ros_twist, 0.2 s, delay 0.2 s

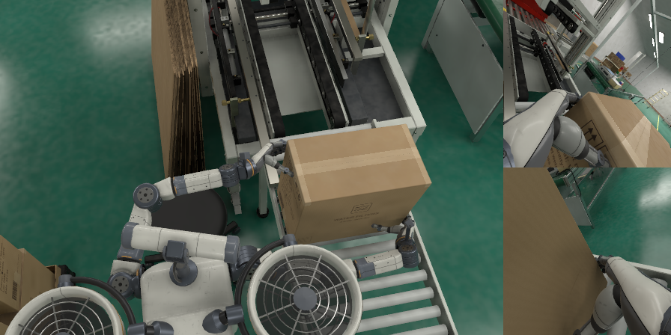R 195 -720 713, 74 38 -56, 24 -92 -30, 96, tips 15 -25 116, 21 119 116, 4 120 117, -12 120 114, -28 116 94. L 374 -390 955, -29 -93 -23, -96 29 4, 96, tips 18 14 123, 21 -107 123, 4 -107 125, -13 -107 122, -28 -104 102. Camera -412 -123 2335, 49 -8 -87, -18 -98 -1

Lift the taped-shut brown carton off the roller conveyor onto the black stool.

right_twist: {linear: {x: -0.041, y: 0.035, z: 0.008}, angular: {x: 0.04, y: 0.02, z: -0.15}}
right_gripper: {position: 0.096}
right_thumb: {thumb_x: 0.000, thumb_y: 0.000, thumb_z: 0.000}
right_index: {index_x: 0.000, index_y: 0.000, index_z: 0.000}
right_middle: {middle_x: 0.000, middle_y: -0.005, middle_z: 0.000}
right_ring: {ring_x: -0.001, ring_y: -0.005, ring_z: 0.001}
right_little: {little_x: 0.000, little_y: 0.000, little_z: 0.000}
left_twist: {linear: {x: 0.003, y: -0.010, z: 0.027}, angular: {x: -0.02, y: -0.01, z: -0.12}}
left_gripper: {position: 0.090}
left_thumb: {thumb_x: -0.006, thumb_y: -0.002, thumb_z: 0.000}
left_index: {index_x: 0.000, index_y: 0.000, index_z: 0.000}
left_middle: {middle_x: 0.000, middle_y: 0.000, middle_z: 0.000}
left_ring: {ring_x: 0.000, ring_y: 0.000, ring_z: 0.000}
left_little: {little_x: 0.000, little_y: 0.000, little_z: 0.000}
